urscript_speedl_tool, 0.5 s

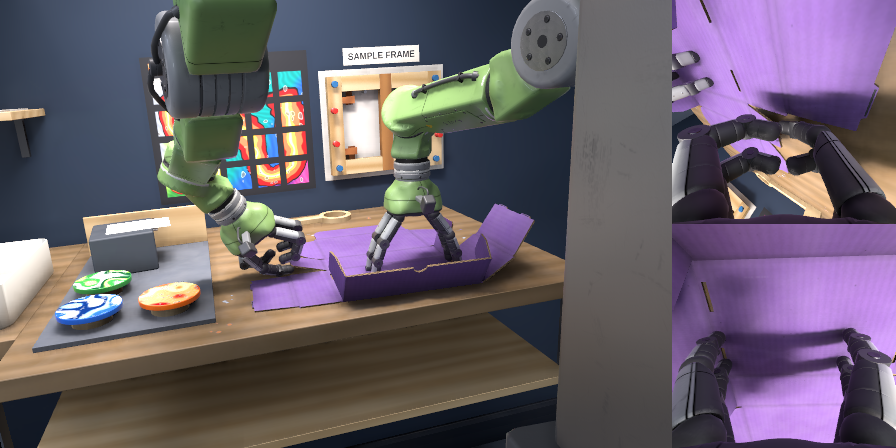R 116 305 843, 0 100 1, -98 0 -19, 126, tips 19 -74 147, 18 73 147, -18 73 147, -18 -74 147. L -105 307 858, 49 79 36, -85 53 0, 0, tips 0 -1 146, 18 -11 108, -18 -11 108, -18 11 108. Base. Camera 320, -2 26 97, 100 6 0

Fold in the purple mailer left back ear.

speedl(in_tool([0.000, 0.000, 0.000, 0.00, 0.00, 0.00]), a=5) # right
rq_move(19) # right
set_thumb([0.000, 0.000, 0.000]) # right
set_index([0.000, 0.000, 0.000]) # right
set_middle([0.000, 0.000, 0.000]) # right
set_ring([0.000, 0.000, 0.000]) # right
speedl(in_tool([-0.022, -0.075, -0.029, 0.23, 0.02, 0.00]), a=5) # left
rq_move(255) # left
set_thumb([0.000, 0.000, 0.000]) # left
set_index([0.000, 0.000, 0.000]) # left
set_middle([0.000, 0.000, 0.000]) # left
set_ring([0.000, 0.000, 0.000]) # left
set_base([0.000, 0.000, 0.000])
